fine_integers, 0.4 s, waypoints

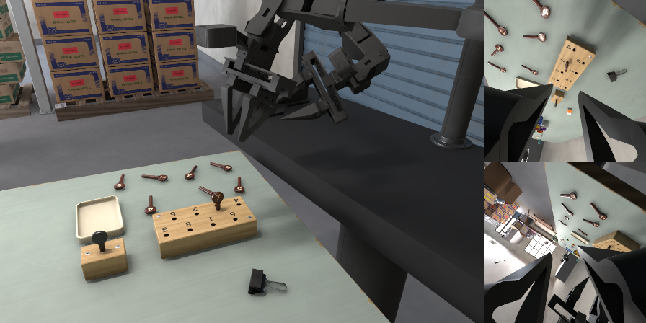R 200 -124 154, 84 -35 -41, -7 69 -72, 34. L 356 -35 169, 43 1 -90, -3 100 0, 34. Camera 602 426 381, -43 -78 -45, -87 49 -1
19960,-12437,15359,-5356,20293,-8192,3425,35553,-3532,16944,-446,26969,109,3375

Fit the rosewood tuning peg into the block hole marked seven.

done
